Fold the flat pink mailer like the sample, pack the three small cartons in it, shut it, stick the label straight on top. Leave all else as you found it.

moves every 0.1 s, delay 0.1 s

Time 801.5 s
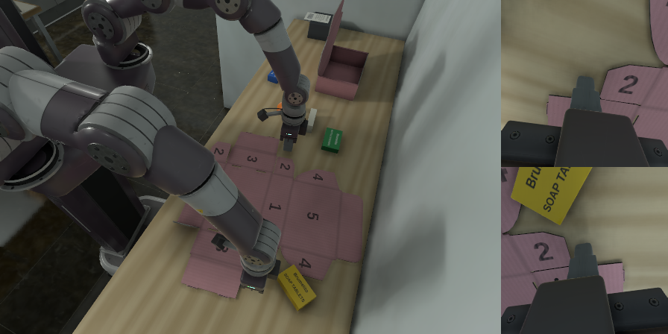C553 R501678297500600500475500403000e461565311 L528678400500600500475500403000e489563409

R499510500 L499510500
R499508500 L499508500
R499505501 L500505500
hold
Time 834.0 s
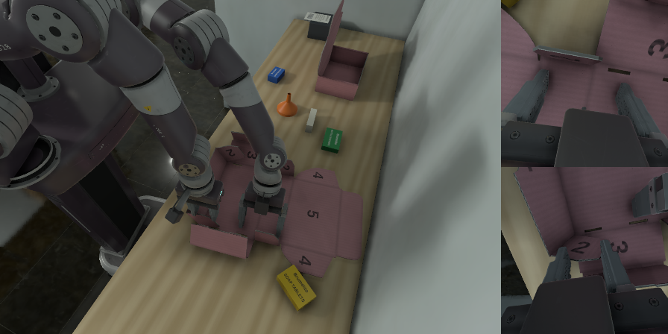C553 R472662332499600500596501474040e449540333 L505679332490593464403500526091e475573380

R516510495 L498504501
R512511496 L498498503500500499487
R506510498 L495485516499500499500
L490472529498501500489
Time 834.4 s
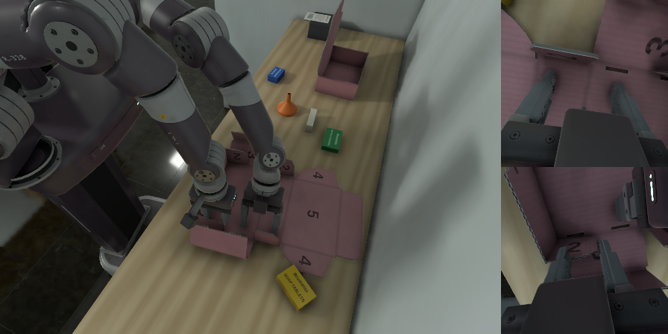C553 R478664331499600500596501474040e451542332 L504677334490592463403500526074e474569381

L483467535497501500500
L477468534497501501492
L469471528497500502500
L461475521496500502495
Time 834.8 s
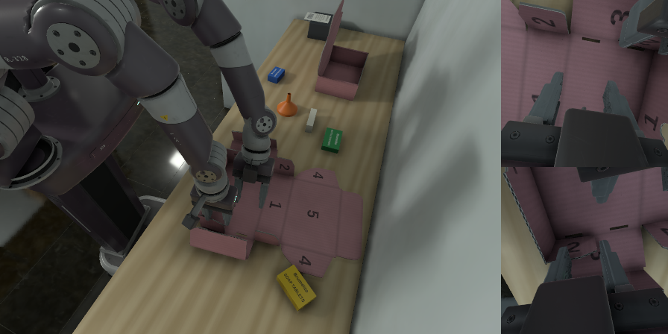C553 R478664331499600500597501474039e451542332 L494663348489590459403501526055e469552391

L455480516496501502500
L452486514496501502497
Re501505500 L454498510496501502500e481491506
L460511504497501502493
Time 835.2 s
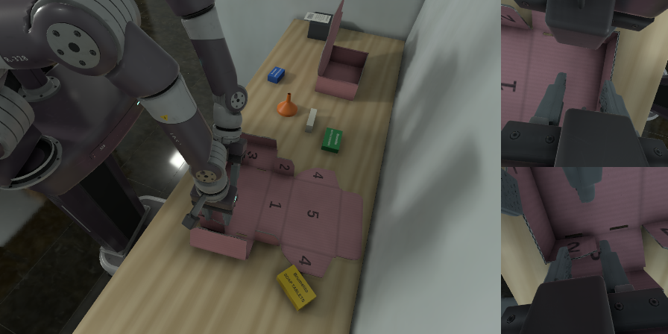C553 R478664331500600500597500474039e451543332 L475658353488587453404501527047e458544396

L473524495
L487531487499500501489
L494528487
L497518491500500500490
